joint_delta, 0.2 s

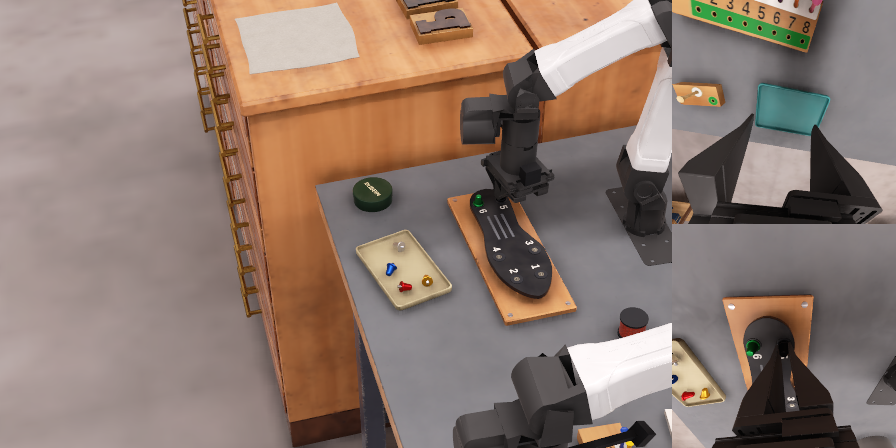R joints -9 -10 130 59 90 -112, 287 -377 831, 1 -1 -100, -97 -23 -1, 12. L joints 0 24 78 77 88 2, 396 294 889, 1 -4 -100, -4 100 -4, 75. Camera 725 1032 2048, -8 -75 -66, -99 16 -6

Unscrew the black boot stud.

R500500500502500500513
